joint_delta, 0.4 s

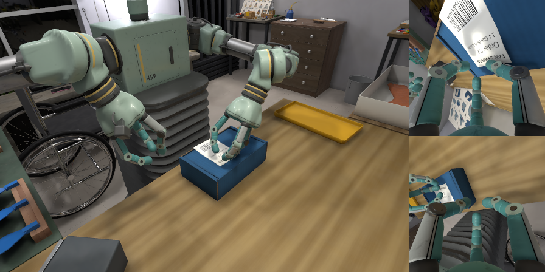R joints 110 71 -94 127 -102 87 -5, 412 -257 165, 22 34 -91, -76 -53 -38, 24, tips 0 -20 147, 17 10 147, -17 10 146. L joints 78 17 -71 94 -112 88 127, 476 -91 100, -9 -57 -82, 16 80 -57, 31, tips 0 26 148, 19 -11 147, -19 -11 147. Torso joints 265. Base. Camera 805 -463 485, -61 56 -56, 70 71 -5

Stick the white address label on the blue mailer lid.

R499500499498500499498501t500499500i500500500m500500500 L486501494501496493499502t500503501i501500500m500500500 B500500500
